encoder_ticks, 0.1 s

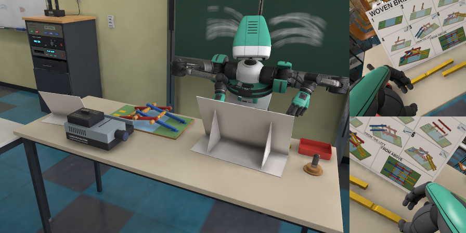R joints 117 42 -92 118 62 -74 86, 550 -39 54, 1 18 -98, 100 -4 1, 27, tips 15 26 124, 24 68 125, 6 68 125, -10 40 66, -22 39 60. L joints 146 93 -108 126 92 -68 38, 490 289 117, -1 -28 -96, -100 4 0, 28, tips 15 -25 124, 24 -68 125, 6 -68 125, -10 -40 66, -21 -39 60. Torso joints 112. Base. Camera 1936 311 715, -83 -37 -42, -42 91 2
3383,2527,997,3388,2755,1201,3026,27,15,26,124,24,68,125,6,68,125,-10,40,66,-22,39,60,3708,3109,816,3477,3096,1279,2475,28,15,-25,124,24,-68,125,6,-68,125,-10,-40,66,-21,-39,60,112,0,0,2048

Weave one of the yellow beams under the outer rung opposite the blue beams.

3367,2524,988,3389,2733,1209,3036,28,15,25,124,23,68,125,6,68,125,-10,40,66,-21,39,60,3707,3109,815,3477,3096,1279,2475,28,15,-25,124,24,-68,125,6,-68,125,-10,-40,66,-21,-39,60,112,0,0,2048
